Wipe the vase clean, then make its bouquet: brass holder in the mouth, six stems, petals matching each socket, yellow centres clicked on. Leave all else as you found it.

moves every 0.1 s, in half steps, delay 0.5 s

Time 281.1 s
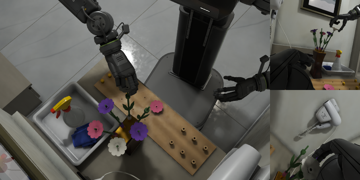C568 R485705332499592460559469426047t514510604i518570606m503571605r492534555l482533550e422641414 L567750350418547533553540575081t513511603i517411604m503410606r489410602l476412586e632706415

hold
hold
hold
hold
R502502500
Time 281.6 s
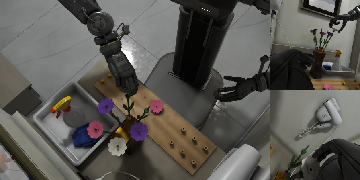C568 R485705332499592461559469426047t514510604i518570606m503571605r492534555l482533550e422642414 L567750350418547533553540575081t513511603i517411604m503410606r489410602l476412586e632706415

R502508498
R500512498
R500514498
R500514498
R500512496
R502512496
R502512496
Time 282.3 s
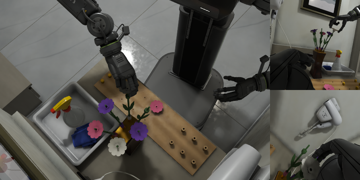C568 R485706332499592461559469426047t514510604i518570606m503571605r492534555l482533550e422643414 L567750350418547533553540575081t513511603i517411604m503410606r489410602l476412586e632706415

hold
hold
hold
hold
Rt500502500i500499500m500499500
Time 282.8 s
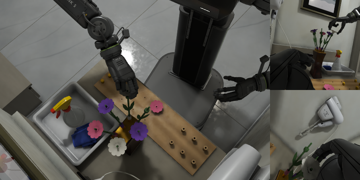C568 R485709331499592461559469426047t514510604i518570606m503571605r492534555l482533550e422645413 L567750350418547533553540575081t513511603i517411604m503410606r489410602l476412586e632706415

Rt500501500
R500500502t500499500i500501500m500501500
R500496504t500498500i500502500m500502500
R500480508t500498500i500503500m500503500
R505462514t500497500i500503500m500503500
R517452515502502500500t500492500i500506500m500506500e508452504
R533454512504502500500i501506500m501505500e515450487
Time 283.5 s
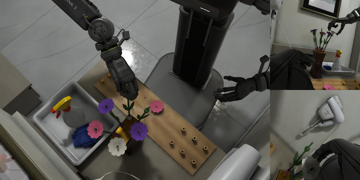C568 R485710331499592461559469426048t514510604i518571606m503571605r492534555l482533550e422647412 L567750350418547533553540575081t513511603i517411604m503410606r489410602l476412586e632706415

R550474505506502500500t499494500i501504499m502504500
R566504502508502500500i501501499
R572544502512504499500
R572578504514504499500
R563604509516506497500e525582415
